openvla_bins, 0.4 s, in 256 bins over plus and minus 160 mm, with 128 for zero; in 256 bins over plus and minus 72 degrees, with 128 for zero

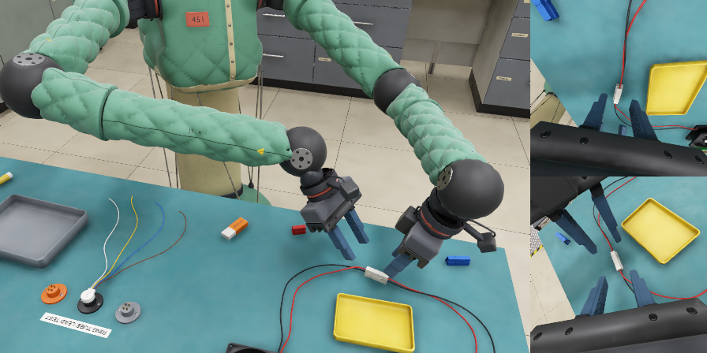R 168 129 796, 50 83 25, -65 55 -53, 38. L 235 153 766, -30 65 70, -52 50 -69, 38. Camera 1495, 1 -80 -61

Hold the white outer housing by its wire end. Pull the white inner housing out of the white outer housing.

131 134 131 120 114 124 88 128 130 129 129 128 128 87
